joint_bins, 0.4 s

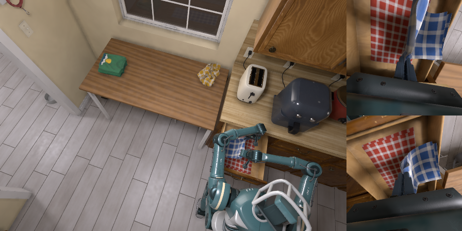R joints 107 7 -98 105 -89 76 -80, 380 71 926, 21 10 -97, 1 99 10, 4. L joints 105 15 -107 75 -73 87 -123, 518 74 920, -4 10 -99, 0 100 10, 4. Torso joints 315. Base. Camera -92 475 2278, 40 12 -91, 34 -94 2

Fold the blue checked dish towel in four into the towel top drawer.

117 141 117 141 110 114 132 12 117 114 124 117 121 122 131 5 128 128 128 128
